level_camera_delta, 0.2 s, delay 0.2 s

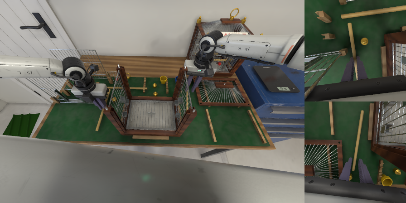R 206 473 387, 0 100 0, -99 0 16, 23. L -258 509 291, 0 100 1, 100 0 -4, 11. Base. Head 7 57. Camera 1350, 0 84 54, 100 0 0

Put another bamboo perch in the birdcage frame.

R500500500 L503416486499518500489 B500500500 E500500
